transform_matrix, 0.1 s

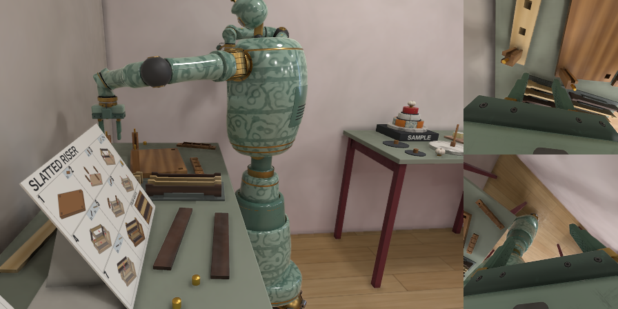R 361 -343 372, 0 -1 -100, -1 -100 1, 110. L 435 480 160, -1 0 -100, -80 -60 1, 48. Base. Camera -501 1325 485, 42 -85 -31, -89 -45 4
right matrix: 1.000 -0.010 -0.003 0.361 -0.010 -1.000 -0.009 -0.343 -0.003 0.009 -1.000 0.372; gripper: 0.110
left matrix: 0.597 -0.803 -0.007 0.435 -0.803 -0.597 -0.003 0.480 -0.002 0.008 -1.000 0.160; gripper: 0.048
base: 0.000 0.000 0.000

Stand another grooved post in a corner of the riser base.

right matrix: 1.000 -0.010 -0.004 0.361 -0.010 -1.000 -0.008 -0.343 -0.004 0.008 -1.000 0.372
left matrix: 0.539 -0.842 0.000 0.478 -0.842 -0.539 0.002 0.501 -0.002 -0.001 -1.000 0.159
